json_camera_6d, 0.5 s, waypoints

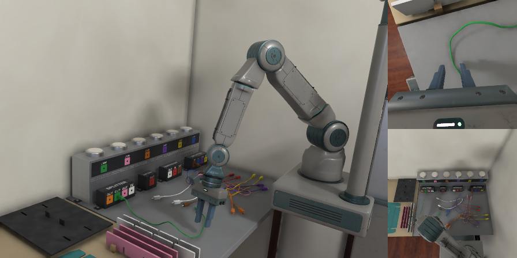R 29 301 1055, -22 98 5, -75 -20 63, 30. Camera 573, 8 -97 -22
{"arm": {"position": [0.029, 0.301, 1.055], "rotation": [-0.628, -0.096, -0.773, -0.748, -0.200, 0.633], "gripper": 0.030}}

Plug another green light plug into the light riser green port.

{"arm": {"position": [0.035, 0.253, 1.089], "rotation": [-0.896, -0.309, -0.319, -0.254, -0.232, 0.939], "gripper": 0.030}}
